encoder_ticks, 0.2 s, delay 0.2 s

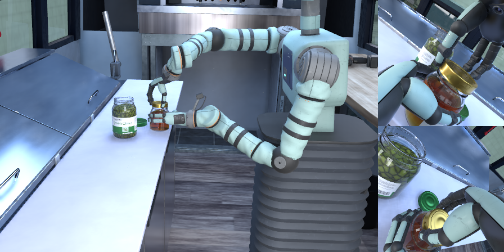R joints 99 13 -79 68 102 -122 153, 548 50 1013, 0 0 -100, 79 -61 0, 45, tips 20 11 105, 19 67 105, 4 72 105. L joints 15 2 -25 105 -26 -44 135, 549 39 966, 71 -68 -14, -69 -72 -1, 57, tips 11 -3 104, 18 -73 105, 4 -74 105. Torso joints 271. Camera 377 1508 1434, 4 -94 -33, -100 -5 2
3176,2192,1148,2817,3208,657,3789,45,20,11,105,19,67,105,4,72,105,2221,2067,1760,3248,1751,1549,3588,57,11,-3,104,18,-73,105,4,-74,105,271

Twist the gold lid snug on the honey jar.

3178,2192,1145,2817,3219,650,3801,46,20,10,105,19,68,105,4,73,105,2221,2058,1767,3245,1749,1539,3591,42,19,-41,97,16,-50,102,4,-61,102,271
